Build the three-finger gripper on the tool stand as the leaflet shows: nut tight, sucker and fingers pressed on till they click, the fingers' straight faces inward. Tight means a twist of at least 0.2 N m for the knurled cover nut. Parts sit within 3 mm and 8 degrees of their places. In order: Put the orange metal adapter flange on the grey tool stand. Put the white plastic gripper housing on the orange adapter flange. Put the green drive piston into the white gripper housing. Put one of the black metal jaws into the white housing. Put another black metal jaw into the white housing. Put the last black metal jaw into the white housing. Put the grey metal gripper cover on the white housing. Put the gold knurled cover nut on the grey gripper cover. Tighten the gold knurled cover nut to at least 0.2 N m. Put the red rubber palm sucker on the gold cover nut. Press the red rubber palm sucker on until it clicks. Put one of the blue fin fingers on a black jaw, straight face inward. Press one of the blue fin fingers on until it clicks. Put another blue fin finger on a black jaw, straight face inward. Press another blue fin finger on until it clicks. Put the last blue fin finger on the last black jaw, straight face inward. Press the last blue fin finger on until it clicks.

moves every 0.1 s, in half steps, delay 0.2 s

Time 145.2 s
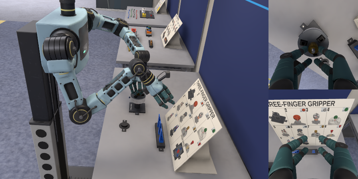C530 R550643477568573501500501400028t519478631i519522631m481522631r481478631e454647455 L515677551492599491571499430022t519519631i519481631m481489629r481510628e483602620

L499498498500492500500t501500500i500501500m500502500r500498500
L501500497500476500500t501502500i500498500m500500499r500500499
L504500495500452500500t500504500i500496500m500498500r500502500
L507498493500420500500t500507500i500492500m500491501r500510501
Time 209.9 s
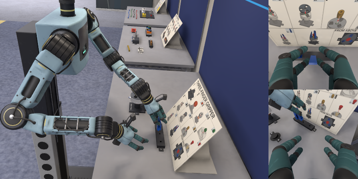C530 R518674446561564547560501420061t519462631i519538631m481538631r481462631e408631419 L547680492557582500500500400028t518522631i519478631m481485630r481514630e479634559

L447458597
L459456620
L469454635e473508611
L475450641e474496617
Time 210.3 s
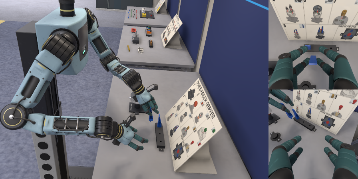C530 R517674446561564547560501420061t519462631i519538631m481538631r481462631e408631419 L537673504557582500501499400028t518522631i519478631m481485630r481514630e473640570

L476450640e473486618
L478450639501500502500e467478617
L477454632e463472610
L479460624503500501500e459466604
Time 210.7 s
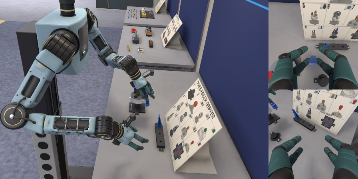C530 R518674446561564547560501420061t519462631i519538631m481538631r481462631e408631419 L532665527557582500501499400028t518522631i519478631m481485630r481514630e468640590

L480470607e458464592
L483482591
L486500568502500499500
L489514547
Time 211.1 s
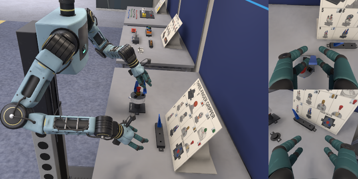C530 R517674446561564547560501420061t519462631i519538631m481538631r481462631e408631419 L529659547557582500501499400028t518522631i519478631m481485630r481514630e461635608

L493520526
L496518512
L498514504
hold
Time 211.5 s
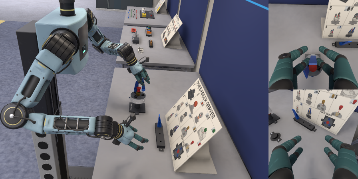C530 R517674446561564547560501420061t519462631i519538631m481538631r481462631e408631419 L527660554557582500501499400028t518522631i519478631m481485630r481514630e455631617

hold
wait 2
L499502498
L499504498
L501508497503502501500
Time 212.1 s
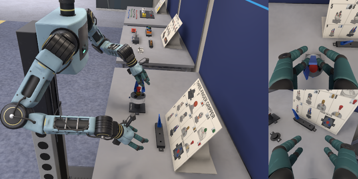C530 R517674446561564547560501420061t519462631i519538631m481538631r481462631e408631419 L527662554557582500501500400028t518522631i519478631m481485630r481514630e454631617

L501508497
L501510497
L499510498500502500500
L497512499
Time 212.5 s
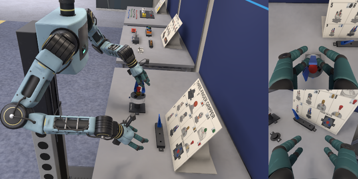C530 R517674446561564547560501420061t519462631i519538631m481538631r481462631e408631419 L528663554557582501500501400028t518522631i519478631m481485630r481514630e454631616

L498512501
L498512501
L498512501
L498510501
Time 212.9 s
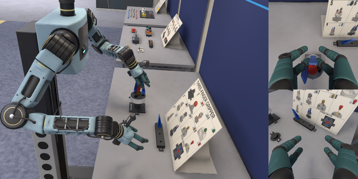C530 R517674446561564547560501420061t519462631i519538631m481538631r481462631e408631419 L528665554557582500499501400028t518522631i519478631m481485630r481514630e454632616

hold
hold
hold
hold
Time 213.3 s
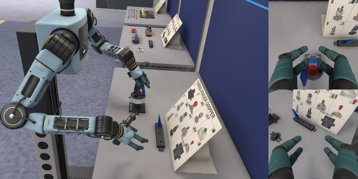C530 R517674446561564547560501420061t519462631i519538631m481538631r481462631e408631419 L528667554557582500499501400028t518522631i519478631m481485630r481514630e453632616

Lm500492500r500508500
Lm500493499r500507499
Lm500494498r500506498
Lm500493500r500507500
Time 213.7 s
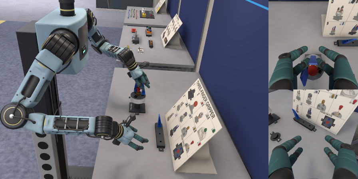C530 R517674446561564547560501420061t519462631i519538631m481538631r481462631e408631419 L528667554557582500499501400028t518522631i519478631m481483630r481516630e453632616

Lm500497501r500503501
hold
Lm500500501
Lm500501501r500499501
hold
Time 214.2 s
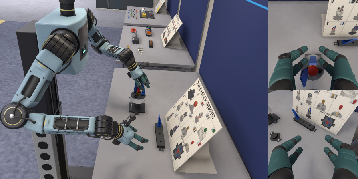C530 R517674446561564547560501420061t519462631i519538631m481538631r481462631e408631419 L528667554557582500499501400028t518522631i519478631m481477630r481523630e453632616

hold
L496488500501500497500
L493476500500500493500
L488460500500500488500
L487448501499500484500e494488518
L485444502498500482500e496486519
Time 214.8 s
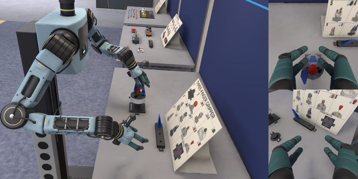C530 R517674446561564547560501420061t519462631i519538631m481538631r481462631e408631419 L528665554559581500499501400028t518522631i519478631m481477631r481522631e453632616

L488450503499500484500
L491464501500500488500
L496478500
hold
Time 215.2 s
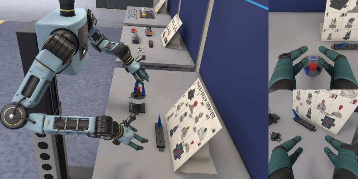C530 R517674446561564547560501420061t519462631i519538631m481538631r481462631e408631419 L526656554566575500499500400028t518522631i519478631m481478631r481522631e452630619

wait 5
L497500499
hold
hold
hold
L498500501499500498500t500495500i500505500m500505500r500495500
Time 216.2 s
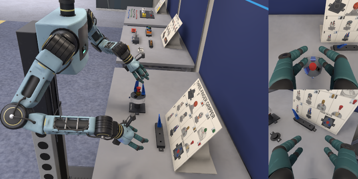C530 R517674446561564547560501420061t519462631i519538631m481538631r481462631e408631419 L526654554567574500499501400028t518522631i519478631m481478631r481522631e452630619

hold
L497500502i500505500m500505500
Lt500495500i500505500m500505500r500495500
Lt500495500i500505500m500505500r500495500
L498500501i500505500m500505500r500495500
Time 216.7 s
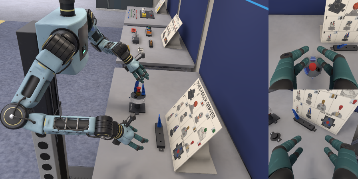C530 R517674446561564547560501420061t519462631i519538631m481538631r481462631e408631419 L526654554568573500499500400019t518517631i519482631m481482631r481518631e452630619

Lt500495500i500505500m500505500r500495500
L498502501t500495500i500505500m500505500r500495500
Li500505500m500505500r500495500
L497502499t500495500i500505500m500505500r500495500
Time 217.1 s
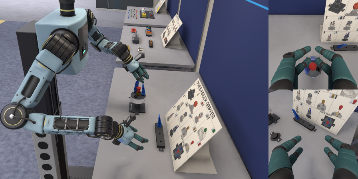C530 R517674446561564547560501420061t519462631i519538631m481538631r481462631e408631419 L526654554568573500499500400009t518512631i519487631m481487631r481513631e452629619

L497502499t500495500i500505500m500505500r500495500
L497502499i500504500m500505500r500495500
L498502501t500494497i500510496m500509496r500491496
L498504501t500491496i500514493m500513494r500487494
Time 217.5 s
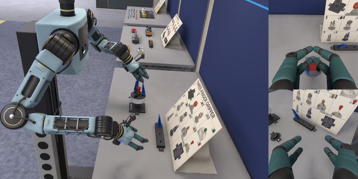C530 R517674446561564547560501420061t519462631i519538631m481538631r481462631e408631419 L525655554568573500499500400000t518507631i519492631m481492631r481508631e451630619

L498506501t500496498i500507497m500506497r500494497
L498510501r500495498
L498512501t500497499m500505498
L498516501r500496498
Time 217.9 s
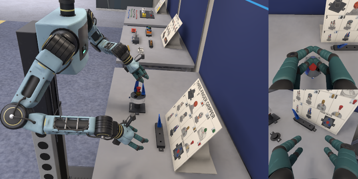C530 R517674446561564547560501420061t519462631i519538631m481538631r481462631e408631419 L526656554568573500499500400000t518505631i519494631m481494631r481506631e451630619

L498520501i500506497m500504498
R501500502 L501522502
L501522502t500497498r500496498
Lr500497499
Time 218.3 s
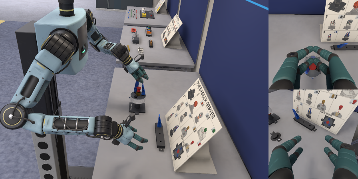C530 R517674446561564547560501420061t519462631i519538631m481538631r481462631e408631419 L525656554568573500499500400000t518506631i519493631m481494630r481506631e451630619

Li500505498m500503499r500497499
L504522502t500498499
hold
hold
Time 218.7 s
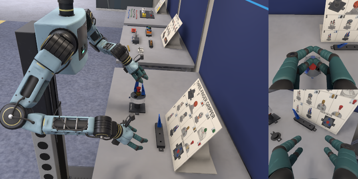C530 R517674446561564547560501420061t519462631i519538631m481538631r481462631e408631419 L525656554569573500499500400000t518506631i519494631m481494629r481506630e450630619

L504510502i500504498m500503500r500498500
L504500502t500503500i500499499m500498501r500503501
L506484499t500511501i500489500m500488502r500513502
L509472492t500517500i500483500m500482501r500519501
L517468471498500501500e538514467
L525478446499500503500m500490500r500510500e554526443
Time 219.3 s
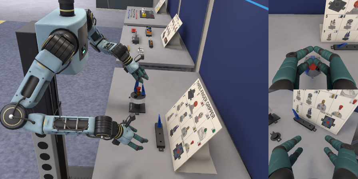C530 R517674446561564547560501420061t519462631i519538631m481538631r481462631e408631419 L525656554568574500499500400002t518509631i519492631m481492630r481508630e451630619

L540496416499498506500i500496500m500496500r500503500e570536412
L552510394500500507500t500500501i500499500m500499500
L561522379500500507500t500499500
L564532373500502507500m500501500r500499500
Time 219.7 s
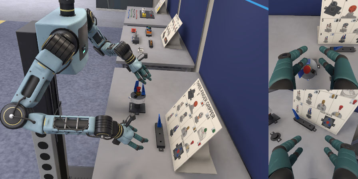C530 R517674446561564547560501420061t519462631i519538631m481538631r481462631e408631419 L530652546567575500500500400030t518523631i519477631m481476631r481524631e459634611

L563540374500502507500e563506378
L560548380498502508500i500501500e556494385
L552552394498502508500m500501500r500499500e545488399
L544556411498502508500
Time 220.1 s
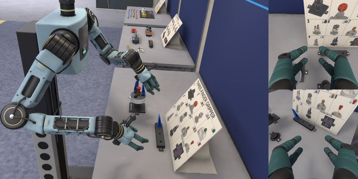C530 R518674446561564547560501420061t519462631i519538631m481538631r481462631e408631419 L541658525563578500500500400030t518522631i519477631m481477631r481523631e471638589

L530558439499500506500
L519556462498500504500
L508546483
L501532494
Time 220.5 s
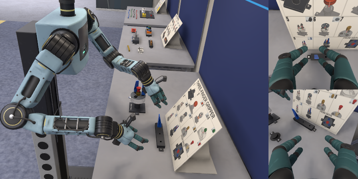C530 R517674446561564547560501420061t519462631i519538631m481538631r481462631e408631419 L549667509558581501500501400029t518522631i519478631m481478631r481522631e478636573

L498518501
L498510504
hold
hold
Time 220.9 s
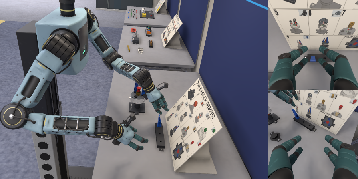C530 R517674446561564547560501420061t519462631i519538631m481538631r481462631e408631419 L550673506558582500500500400029t518522631i519478631m481478631r481522631e477637570

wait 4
L498498504
hold
hold
hold
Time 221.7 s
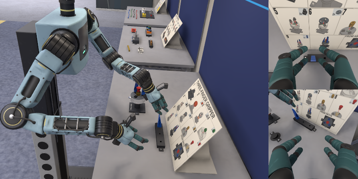C530 R517674446561564547560501420061t519462631i519538631m481538631r481462631e408631419 L551674507558582500500500400029t518522631i519478631m481478631r481522631e477637571

L498502501
L498508501
L498520501501500502500
L499530503
L499540503
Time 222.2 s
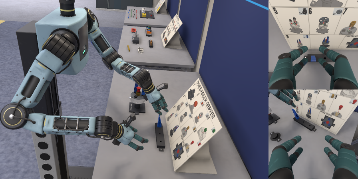C530 R517674446561564547560501420061t519462631i519538631m481538631r481462631e408631419 L551675507558582500500500400029t518522631i519478631m481478631r481522631e477637571

L499544503e497502499
L498544501
L497540502
L497532502
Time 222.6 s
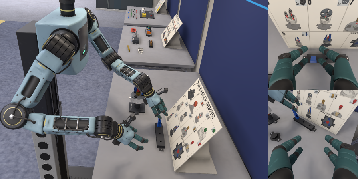C530 R517674446561564547560501420061t519462631i519538631m481538631r481462631e408631419 L551682507557582500500500400029t518522631i519478631m481478631r481522631e476638570

L497524502
L498516501
L498512501
hold
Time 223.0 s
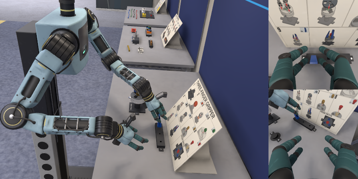C530 R517674446561564547560501420061t519462631i519538631m481538631r481462631e408631419 L551687507557582500500501400029t518522631i519478631m481478631r481522631e475638570

hold
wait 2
Lm500508500r500492500
Lm500512498r500488498
Lm500512497r500488497
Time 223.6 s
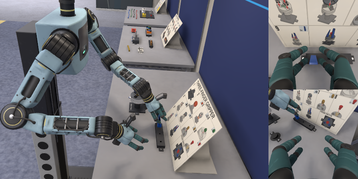C530 R517674446561564547560501420061t519462631i519538631m481538631r481462631e408631419 L551688507557582500500500400029t518522631i519478631m481478631r481522631e475638569

Lm500512496r500488496
Lm500513495r500487495
Lm500513495r500487495
hold
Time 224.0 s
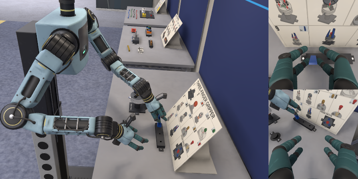C530 R517674446561564547560501420061t519462631i519538631m481538631r481462631e408631419 L551688507557582500500500400029t518522631i519478631m481485630r481515630e475638569

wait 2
L499490503
L498478504500502500500
L494458506500506500500
L490444511500514500500
L484440519500528500500e506496555
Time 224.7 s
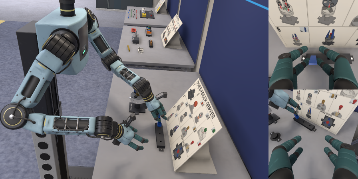C530 R517674446561564547560501420061t519462631i519538631m481538631r481462631e408631419 L551686507557582500499500400029t518522631i519478631m481485630r481515630e475638569

L478444525500542500500e504492575
L470450535501556502500e502488593
L466452540499566503500e498482603
L462454545499572503500e497474608
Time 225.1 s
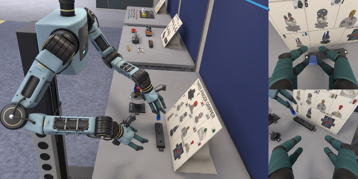C530 R517674446561564547560501420061t519462631i519538631m481538631r481462631e408631419 L548677510556582490482500402029t518522631i519478631m481485630r481515630e475638577

L459456547501574502500e497464605
L457458548501574502500
L454458547501576502500
L452460549499576503500
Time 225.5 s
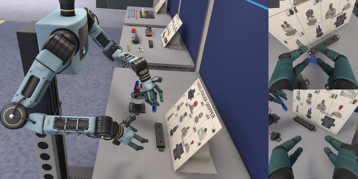C530 R517674446561564547560501420061t519462631i519538631m481538631r481462631e408631419 L542669516547583469444501417029t518522631i519478631m481485630r481515630e475634595

L452462549499576503500
L451466550498574501500
L451470550498574501500
L449474551498574501500
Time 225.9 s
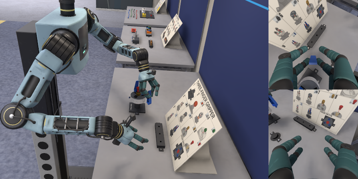C530 R517674446561564547560501420061t519462631i519538631m481538631r481462631e408631419 L533663524529583453414501448029t518522631i519478631m481485630r481515630e473626610

L452478551498576501500
L453480553498576501500
L456484554497574502500
L458488554498570504500
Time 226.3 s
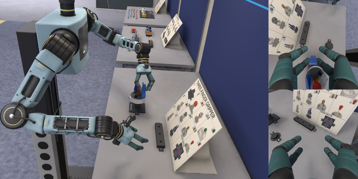C530 R517674446561564547560501420061t519462631i519538631m481538631r481462631e408631419 L525659532507583445401501489029t518522631i519478631m481485630r481515630e471619619

L462492552499566503500
L468496546498560501500
L472502539498550501500
L480514532499538503500
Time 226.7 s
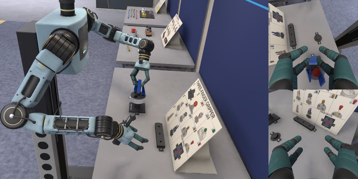C530 R517674446561564547560501420061t519462631i519538631m481538631r481462631e408631419 L517657541484583446404500528029t518522631i519478631m481485630r481515630e470615623

L485524521501526502500
L491526513501516502500
L494522506
L497514502
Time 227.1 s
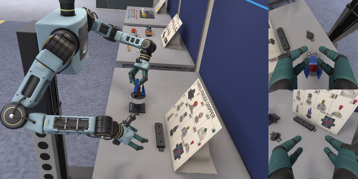C530 R517674446561564547560501420061t519462631i519538631m481538631r481462631e408631419 L514659546472582450412500548029t518522631i519478631m481485630r481515630e471614623

hold
hold
L498500501
L498500501
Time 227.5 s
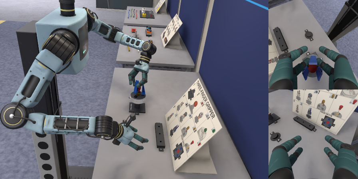C530 R517674446561564547560501420061t519462631i519538631m481538631r481462631e408631419 L514662546471582451414499550029t518522631i519478631m481485630r481515630e471615622

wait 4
L499500498
hold
hold
L497498499
hold
hold
hold
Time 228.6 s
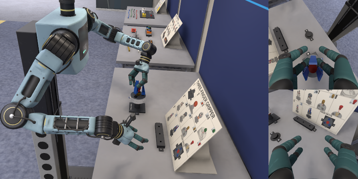C530 R517674446561564547560501420061t519462631i519538631m481538631r481462631e408631419 L514662546471582451414499550029t518522631i519478631m481485630r481515630e471615622

L498502501
L498506501499502498500
L498508501
L497510499496504498500
L497510499
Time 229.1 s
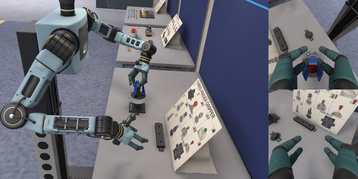C530 R517674446561564547560501420061t519462631i519538631m481538631r481462631e408631419 L514663546471582451414500551029t518522631i519478631m481485630r481515630e471615622

L497510499
L498510501
L498510501
L498512501
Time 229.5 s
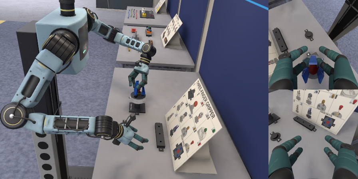C530 R517674446561564547560501420061t519462631i519538631m481538631r481462631e408631419 L514664546471581450415501552029t518522631i519478631m481485630r481515630e470616622

L498512501
L498510501
hold
hold
